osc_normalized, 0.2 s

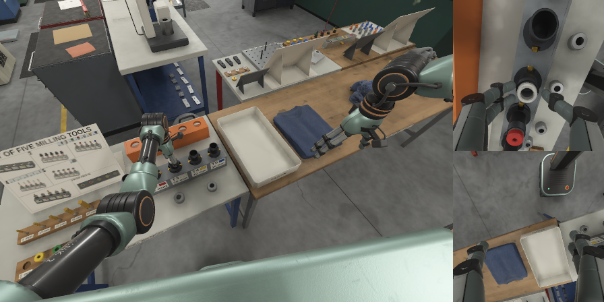R 394 -395 421, 0 0 -100, 0 100 0, 126, tips 0 -75 146, 12 74 147, -12 74 147. L 604 157 168, 0 0 -100, -89 -45 0, 41, tips 0 30 145, 12 -29 147, -12 -28 146. Base. Camera 126 -13 875, 56 -9 -82, -16 -99 0

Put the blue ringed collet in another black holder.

[0.000, 0.000, 0.000, 0.000, 0.000, 0.000, -1.00, 0.000, 0.000, 0.000, 0.000, 0.000, 0.000, 0.000, 0.000, 0.000, -0.009, 0.002, 0.106, 0.000, 0.000, 0.000, 0.34, 0.000, 0.000, 0.000, 0.000, 0.000, 0.000, 0.000, 0.000, 0.000, 0.000, 0.000, 0.000]
